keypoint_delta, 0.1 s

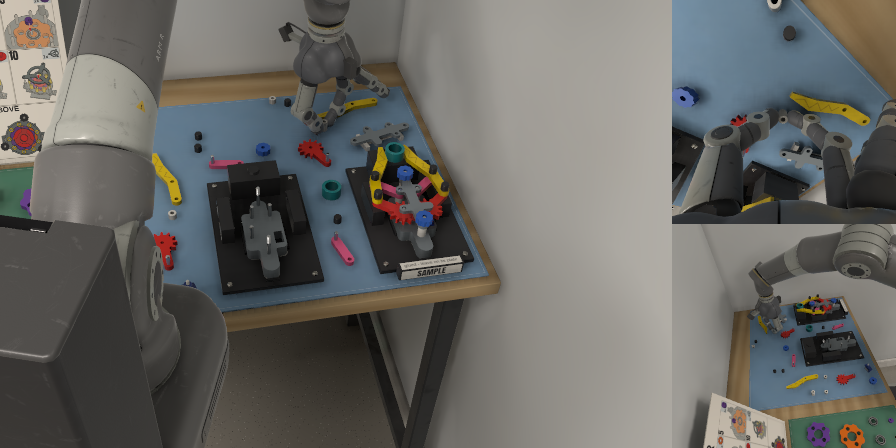R 22 830 1086, 2 100 2, 70 -3 71, 10, tips 0 -19 176, 30 124 157, 0 14 178, -30 124 157. Base. Camera 1658, 4 71 70, 100 -5 0

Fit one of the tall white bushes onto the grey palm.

R500500500507499507493500493t500508497i500493506m500490496r500493506
